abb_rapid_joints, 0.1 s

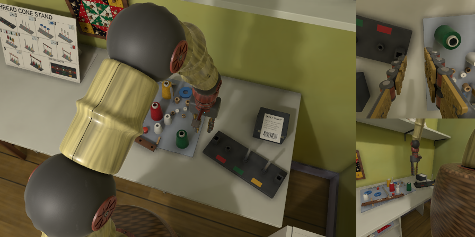R joints 36 22 36 95 0 26 -9, 457 -308 1001, 0 -1 -100, 45 89 -1, 30. Torso joints 412. Base. Camera -16 -197 1931, 49 -2 -87, -13 -99 -4
MoveAbsJ [35.8,22.3,36.2,94.9,-0.4,26.0,-8.8], vmax, fine, tool0;
g_MoveTo 30.1;
Set_torso [412.5];
Set_base [0.0,0.0,0.0];

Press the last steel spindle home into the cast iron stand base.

MoveAbsJ [29.8,23.8,36.0,93.3,-0.4,26.4,-8.9], vmax, fine, tool0;
Set_base [0.0,0.2,0.0];
